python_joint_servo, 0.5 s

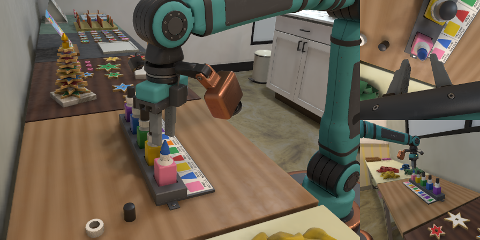R joints -24 7 90 0 82 -117, 679 269 146, 0 0 -100, -64 -77 0, 34. Base. Camera 717 821 454, -11 -89 -44, -99 12 2
arm.servo_j([-0.412, 0.130, 1.578, -0.002, 1.431, -2.041])
arm.gripper.move(0.034)
base.move(0.000, 0.000, 0.000)

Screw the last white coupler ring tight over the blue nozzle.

arm.servo_j([-0.439, 0.287, 1.396, -0.002, 1.458, -2.334])
arm.gripper.move(0.048)
